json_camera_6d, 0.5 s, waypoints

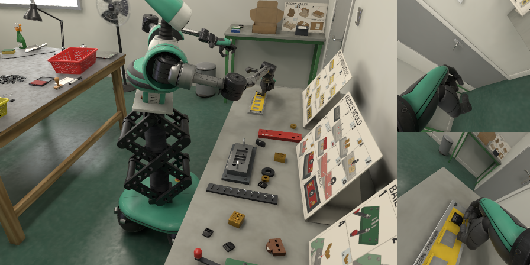R 360 -209 1756, 1 85 52, 26 -50 83, 4, tips 18 33 105, 18 61 106, 6 43 74, -9 40 66, -21 39 60. L 196 -492 2001, 36 63 69, -91 40 10, 14, tips 17 -27 106, 17 -67 108, 6 -44 74, -10 -40 66, -21 -39 60. Base. Camera 731, -1 -86 -51
{"right": {"position": [0.360, -0.209, 1.756], "rotation": [-0.967, -0.127, 0.223, 0.256, -0.504, 0.825], "gripper": 0.004, "thumb": [0.018, 0.033, 0.105], "index": [0.018, 0.061, 0.106], "middle": [0.006, 0.043, 0.074], "ring": [-0.009, 0.040, 0.066], "little": [-0.021, 0.039, 0.060]}, "left": {"position": [0.196, -0.492, 2.001], "rotation": [0.211, 0.663, -0.718, -0.911, 0.400, 0.103], "gripper": 0.014, "thumb": [0.017, -0.027, 0.106], "index": [0.017, -0.067, 0.108], "middle": [0.006, -0.044, 0.074], "ring": [-0.010, -0.040, 0.066], "little": [-0.021, -0.039, 0.060]}, "base": [0.000, 0.000, 0.000]}

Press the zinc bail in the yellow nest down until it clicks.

{"right": {"position": [0.360, -0.191, 1.766], "rotation": [-0.968, -0.126, 0.217, 0.251, -0.506, 0.826], "gripper": 0.007, "thumb": [0.018, 0.032, 0.107], "index": [0.017, 0.063, 0.109], "middle": [0.006, 0.043, 0.075], "ring": [-0.009, 0.040, 0.066], "little": [-0.021, 0.039, 0.060]}, "left": {"position": [0.197, -0.492, 2.002], "rotation": [0.211, 0.663, -0.718, -0.911, 0.400, 0.102], "gripper": 0.014, "thumb": [0.017, -0.027, 0.106], "index": [0.017, -0.067, 0.108], "middle": [0.006, -0.044, 0.074], "ring": [-0.010, -0.040, 0.066], "little": [-0.021, -0.039, 0.060]}, "base": [0.000, 0.000, 0.000]}
